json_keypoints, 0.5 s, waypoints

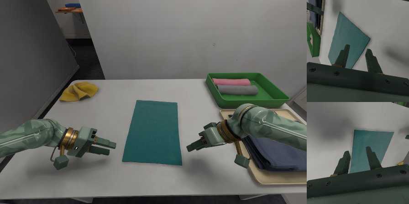R 388 -153 87, 2 54 -84, -32 80 51, 40. L 386 164 80, 5 -76 -64, -17 63 -76, 40. Base. Head 0 45. Camera 192 0 522, 71 0 -71, 0 -100 0
{"right": {"points": [385.6, -218.5, 187.5, 397.2, -177.2, 71.4, 378.0, -129.2, 102.2]}, "left": {"points": [379.8, 256.1, 157.4, 380.8, 183.3, 57.3, 391.0, 145.4, 103.2]}, "base": [0.0, 0.0, 0.000], "head": [-0.002, 0.786]}

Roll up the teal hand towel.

{"right": {"points": [390.4, -226.2, 184.6, 388.3, -176.7, 71.2, 388.4, -129.0, 108.0]}, "left": {"points": [388.3, 256.4, 156.3, 379.1, 180.1, 59.3, 399.6, 144.9, 103.9]}, "base": [0.0, -0.1, 0.000], "head": [0.000, 0.786]}
